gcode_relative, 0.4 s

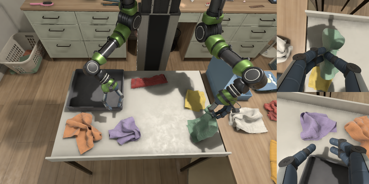R 409 -269 100, 64 17 -75, 32 -95 6, 32, tips 0 -25 145, 12 24 146, -12 24 147. L 510 242 177, 25 -1 -97, -1 -100 0, 0, tips 0 12 144, 12 -2 145, -12 -3 146. Base. Camera 828 -177 868, -55 5 -83, 4 100 3

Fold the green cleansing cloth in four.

T1 G91 G1 X0.0 Y0.0 Z0.0 A0.0 B0.0 C0.0 S32.2
T2 G91 G1 X0.4 Y29.1 Z-23.4 A-0.1 B0.9 C0.1 S0.0
